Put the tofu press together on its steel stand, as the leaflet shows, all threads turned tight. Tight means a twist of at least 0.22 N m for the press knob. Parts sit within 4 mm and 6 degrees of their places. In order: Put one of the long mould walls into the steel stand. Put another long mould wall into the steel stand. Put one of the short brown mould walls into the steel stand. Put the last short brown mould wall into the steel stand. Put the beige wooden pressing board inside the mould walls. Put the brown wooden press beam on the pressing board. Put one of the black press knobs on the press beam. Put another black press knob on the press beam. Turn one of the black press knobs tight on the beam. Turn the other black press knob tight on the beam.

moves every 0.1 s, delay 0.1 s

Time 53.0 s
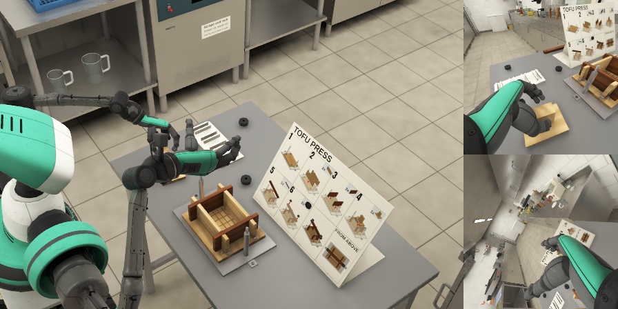C544 R490713489523505597594526476096t515488623i521606624m504606625r487607622l472604602e446759384 L446825589524585452410501457044t515482624i524423626m506423626r490460566l478461559e327787604

L499510500
L499506500
hold
hold
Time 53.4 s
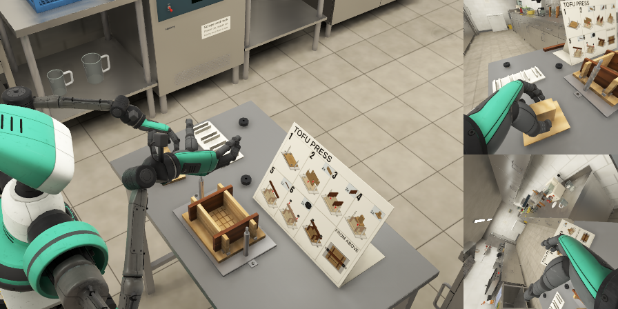C544 R490713489523505597594526476096t515488623i521606624m504606625r487607622l472604602e446759384 L446829589523585452410501457045t515483624i524423626m506423626r490460566l478461559e327789604

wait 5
L501500500t500494500i500507500m500506500
Lt500488500i500512500m500512500
Lt500494499i500504499m500503499
Lt501482496i499509498m500508497r500499498l501499498
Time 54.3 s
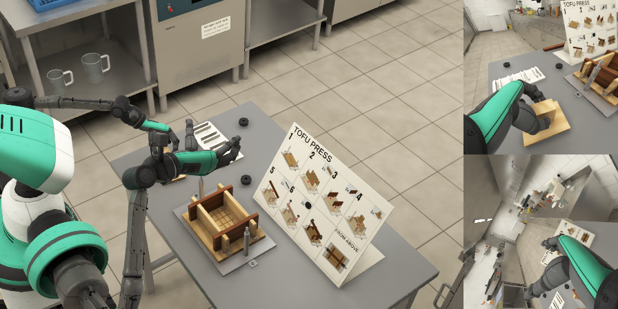C544 R490713489523505597594526476096t515488623i521606624m504606625r487607622l472604602e446759384 L446829589523585452410501457029t515476625i524432626m506431626r490460566l478461559e327789604

Lt500498500i500503500m500503500r500499500l501500500
Lt500499500i500502500m500501500
Lt502485495i499509497m499507497r500500499l500500499
L500499500t503469488i498515495m499513494r500500497l500500497
L500493500t504466486i498517494m499515494
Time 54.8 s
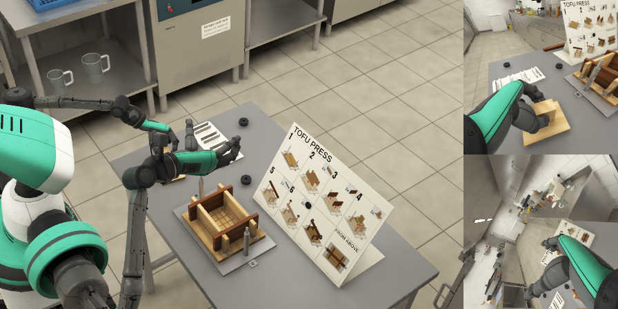C544 R490713489523505597594526476096t515488623i521606624m504606625r487607622l472604602e446759384 L446829589524585452410501457024t515472624i524434625m506433624r490459565l479461559e327789604

L501485499t504466485i498519494m499517494r500500497l501500497
L503477496t505466485i498520493r500500497e503492502
L506470491500499500500t504468486i498519494l501499498
L511464486t504472489i498516495m500514494r500500497l500500498
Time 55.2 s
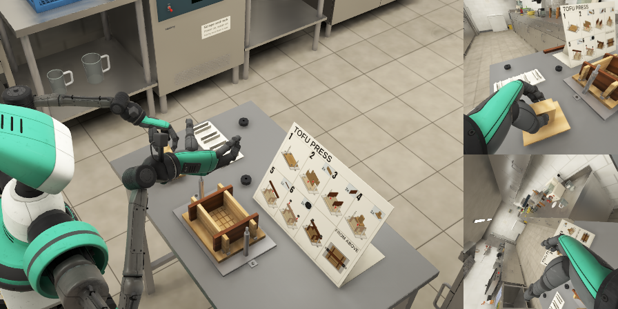C544 R490713489523505597594526476096t515488623i521606624m504606625r487607622l472604602e446759384 L446823588524585452410501457022t515471623i524434625m505434625r490459561l479461555e328787604

L515461481500499500500t503477492i498513496m500511496l500500498
L518460477501498500500t502481494i498510497m500509497r500499497l500500498
L519461474500497500500t502485496i498509498m500507498l500499498
L520462473500497500500t502487497i499508498m500506498
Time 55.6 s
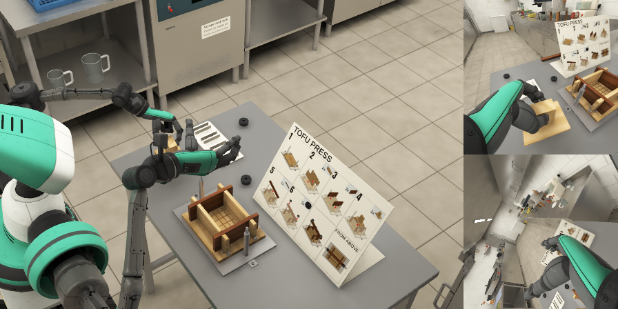C544 R490713489523505597594526476096t515488623i521606624m504606625r487607622l472604602e446759384 L452808580525585453411501455023t515471624i524434625m506434625r491459558l479460553e336785605

L521464473500498500500t502489497i499507498m500505498r499499499l500499499
L523467471500498500500i499506498r499499499e538487498
L525471468500497500500t501488497l500499499e539485496
L526477465t501484496i499508498m500507498r500499499l500499500e540486493
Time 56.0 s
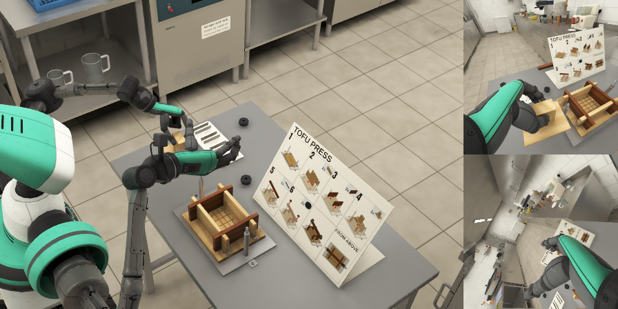C544 R490713489523505597594526476096t515488623i521606624m504606625r487607622l472604602e446759384 L462792568526585454412500452024t515472624i523434625m506434625r490458557l479459551e351781605

L527483464500498499500t502479493i499511497m500509497
L528487464500497499500t502477492i499512496m500510496
L528493463500497500500i499513497m500511496
L528501463500498500500t502479493
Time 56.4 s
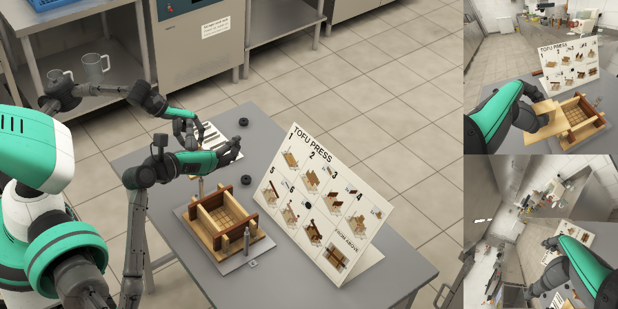C544 R490713489523505597594526476096t515488623i521606624m504606625r487607622l472604602e446759384 L473785553528585455414501448023t515472624i524434625m506434625r490457556l478458551e368775601

L528509464500498500500e534496482
L527516464500497499500t502481495i498511497m499509497e531498481
L525520465500497499500t502484495i498509497m499508497
L522523470t502487497i499507498m499506498
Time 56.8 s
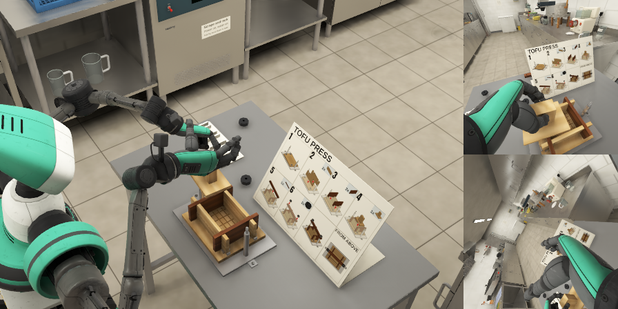C544 R490713489523505597594526476096t515488623i521606624m504606625r487607622l472604602e446759384 L486788538529585456416501445023t515472624i524435626m507434625r490457556l478458551e384774593

L519525475500498500500t502489497i499506498m500505498
L513521483t502490498
L508516489m500504499
L504510495t501488497m500505498
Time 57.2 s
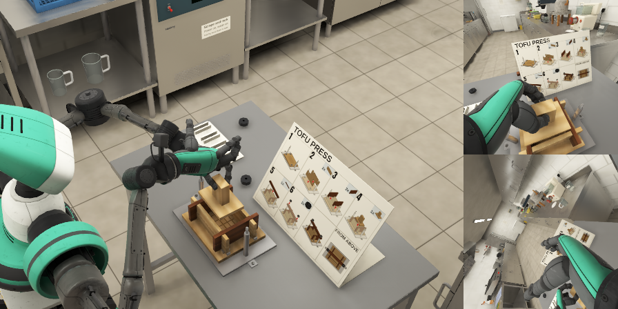C544 R490714489523505597593526476096t515488623i521606624m504606625r487607622l472604602e446759384 L494798527530585457418500443024t515473624i523434625m506434625r490457556l478458551e393777586

L500506498t502486496i499507498
L499502500m500506498
Lt502486496
L500499500500499500500t502484496i499508498m500507498
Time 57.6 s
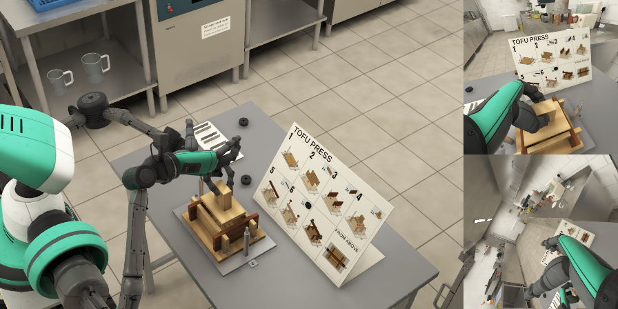C544 R490713489523505597594526476096t515488623i521606624m504606625r487607622l472604602e446759384 L495801525531585457418501443023t515473624i523434625m506434625r490457556l478458551e394779585

Li499509498
hold
L499500500t501485496i499508498
L500504501t501487497m499506498
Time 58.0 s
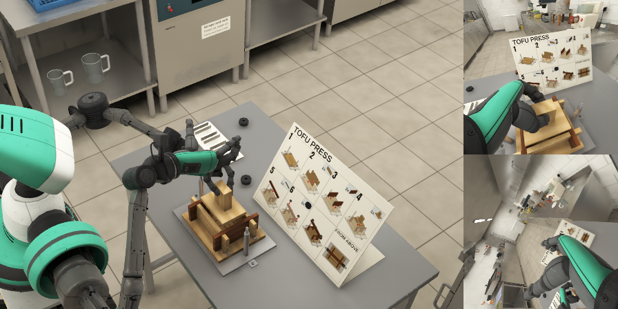C544 R490713489523505597594526476096t515488623i521606624m504606625r487607622l472604602e446759384 L495801525531585457418501443023t515472624i523434626m507434625r490457556l478458551e394779585

L500509501501500501500t501489497i499506498m499505498
L500509501t501490497
L500506500t501490498i500505499
L500505500t502488497i500506498e500498500
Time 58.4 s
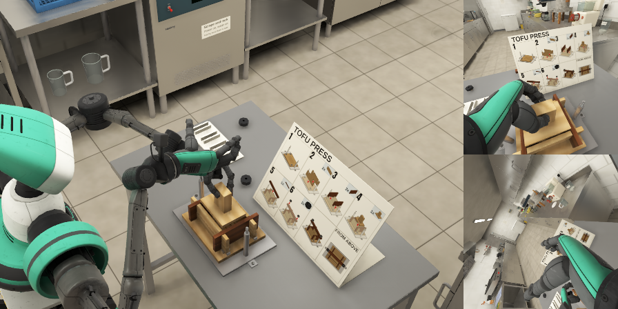C544 R490713489523505597594526476096t515488623i521606624m504606625r487607622l472604602e446759384 L495804526530585458418500443024t515473624i523434625m506434625r490457556l478458551e394780585

L499505500t502483496i499508498m500507498
L499504500500499500500t502484496
L499505500
Lt502486496i499508498m500506497
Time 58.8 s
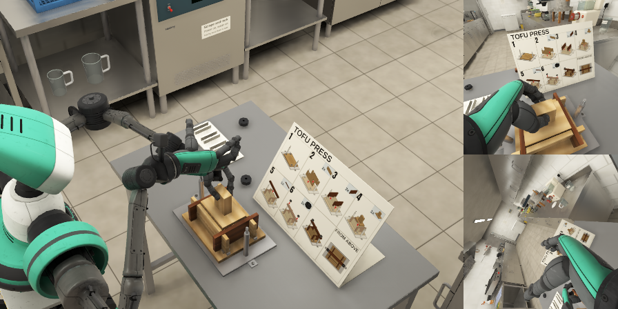C544 R490713489523505597594526476096t515488623i521606624m504606625r487607622l472604602e446759384 L495807526530585458418501442023t515472624i523434625m506434625r490457556l478458551e394780585

Lt501488497i499507498m500506498
L500499500t501489497i500506498m500505498
hold
L500501500t501489497
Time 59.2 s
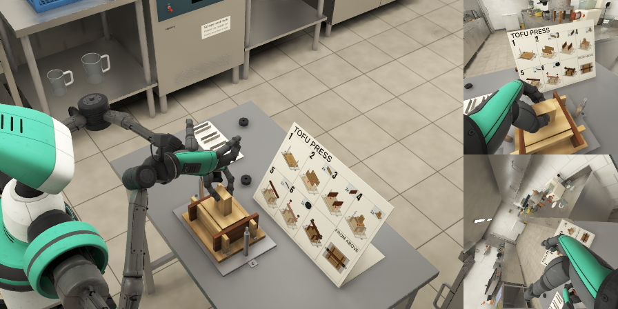C544 R490713489523505597594526476096t515488623i521606624m504606625r487607622l472604602e446759384 L495808526530585458419500442024t515473624i523434625m507434625r490457556l478458551e394780585

L500508500500501500500t501487497i499507499m499506498
L500516500t502485496
L500522500t502484495i499508498m499507497
L499524500t502486496
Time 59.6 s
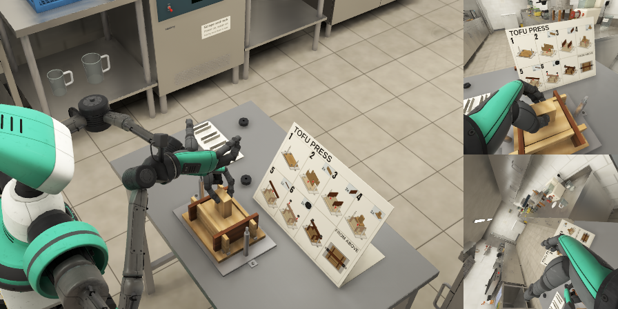C544 R490713489523505597594526476096t515488623i521606624m504606625r487607622l472604602e446759384 L495810526530586458418500443024t515473624i524434626m506434625r490457556l478458551e394782585

L499521500t501488497i499507498m500506498
L500517500m500505498
L500513500t501487497
L499509500t502486496e499503501
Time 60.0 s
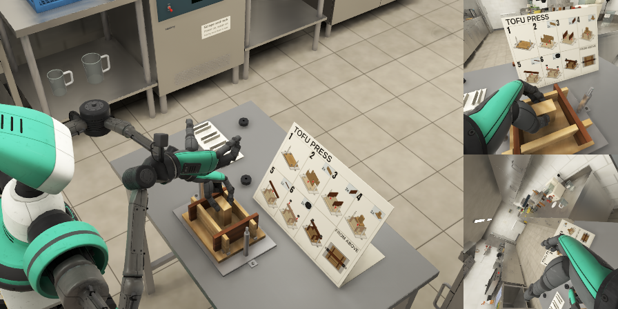C544 R490713489523505597594526476096t515488623i521606624m504606625r487607622l472604602e446759384 L495821526530586458418500443023t515473624i524435626m506434625r490457556l478458551e393787585

L499504500e500499501
hold
Lt501485496i499508498m500506498
Lt502483496m500507498
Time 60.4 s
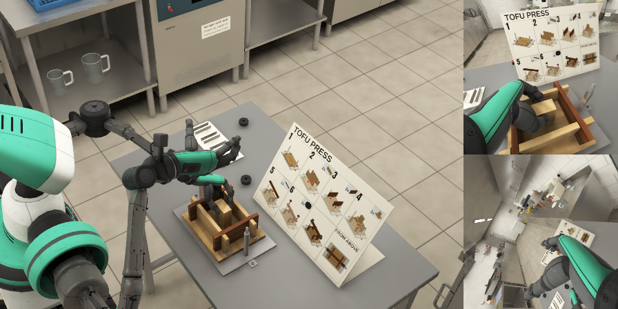C544 R490713489523505597594526476096t515488623i521606624m504606625r487607622l472604602e446759384 L495823526530585458418501443023t515472624i524435626m506434625r490457556l478458551e393788585

Lt501487497i499507498m500506498
Lt500496499i500502499m500502499
Lt500501500i500499500m500499500
L500499500t500501500i500499500m500498500
L500498500t500502500i500498500m500498500
L500494500t500502500i500497500m500498500
L500489500t500506500i500493500m500495500r500501501l500501501
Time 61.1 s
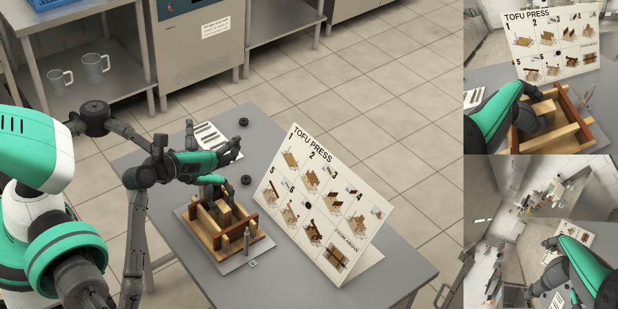C544 R490713489523505597594526476096t515488623i521606624m504606625r487607622l472604602e446759384 L495823526530586458418500443028t515475624i524432625m507432625r490457556l478458551e393788585

L500484499502499498500t500507500i500492500m500493500r500503503l500500503
L499480499504497497500m500494500r500502506l500501504
L499475499506496495500r500500505l501503504
L499474499508495493500m500498500r500500503l501502505e504484497
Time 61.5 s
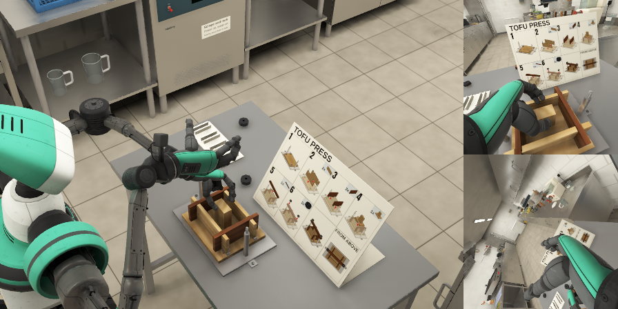C544 R490713489523505597594526476096t515488623i521606624m504606625r487607622l472604602e446759384 L495815526534586462420505440042t515482624i524424626m507425625r490460560l478459554e394785585

L499475498510494492500r500500502
L498476497512494492500r500500502
L498478498511494492500r500500502l500500502
L499481498510494493500r500500502
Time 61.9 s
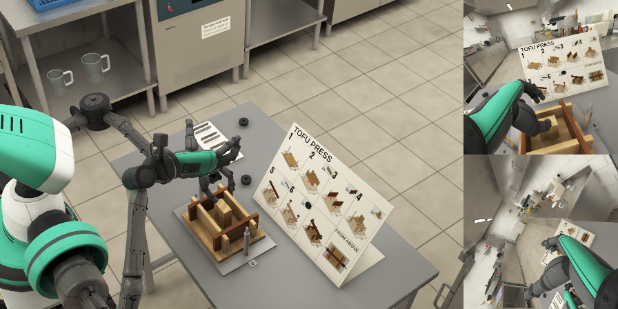C544 R490713489523505597594526476096t515488623i521606624m504606625r487607622l472604602e446759384 L495805525546586479427524436044t515482624i524424626m507423625r490459564l479461559e396779583

L499485498509495494500r500500502
L499488499507496495500
L500493499
L500497500
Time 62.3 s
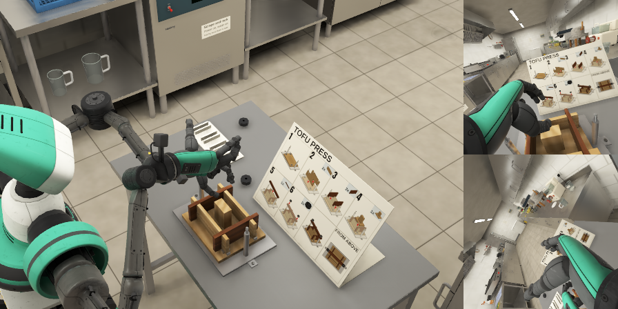C544 R490713489523505597594526476096t515488623i521606624m504606625r487607622l472604602e446759384 L495798525555583492434537435044t515482624i524424626m507423625r490460566l478461560e398775580

hold
hold
hold
B504498500
B510495500
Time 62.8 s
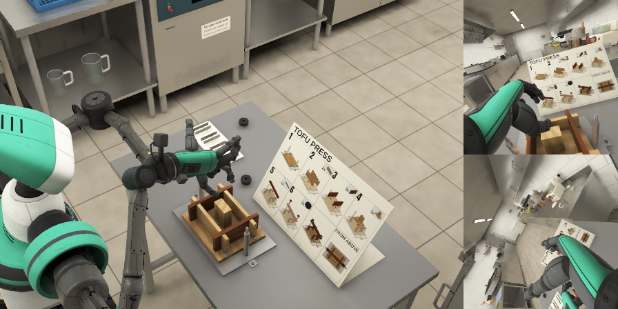C544 R490713489523505597594526476096t515488623i521606624m504606625r487607622l472604602e446759384 L495798525555583492434537435044t515482624i524424626m507423625r490459566l478461560e399774580

B518491500
B524488500
B530485500
B534483500
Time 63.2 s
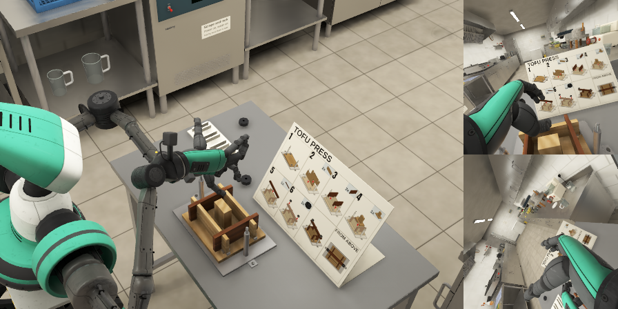C544 R497713490523505597594526476096t515488623i521606624m504606625r487607622l472604602e453759385 L502798526555583492434537435044t515482624i524424626m507423625r490459566l478461560e406774581

B537482500
B538482500
B539482500
B537482500
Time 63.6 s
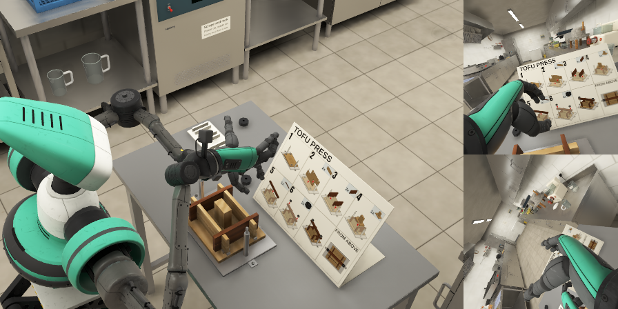C544 R514713492523505597594526476096t515488623i521606624m504606625r487607622l472604602e470759387 L519798529555583492434537435044t515482624i524424626m507423625r490459566l478461560e423774583

B534483500
B530485500
B525488499
B518491499
